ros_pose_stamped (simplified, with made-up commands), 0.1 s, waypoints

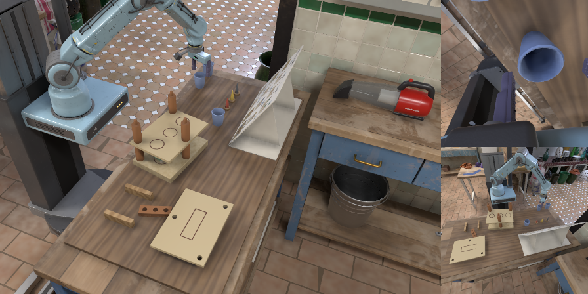R 396 436 100, -1 0 -100, 95 -30 -1, 71. Base. Camera 1038 -972 1049, -25 69 -68, 93 37 4
pose: {position: {x: 0.3957, y: 0.4361, z: 0.1001}, orientation: {x: -0.807, y: -0.590, z: 0.003, w: 0.001}}
gripper: {position: 0.0706}
base: {forward: 0.0000, left: 0.0000, turn_left: 0.000}

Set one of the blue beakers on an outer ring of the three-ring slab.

pose: {position: {x: 0.3980, y: 0.4331, z: 0.0684}, orientation: {x: -0.805, y: -0.593, z: 0.002, w: 0.002}}
gripper: {position: 0.0596}
base: {forward: 0.0000, left: 0.0001, turn_left: 0.000}
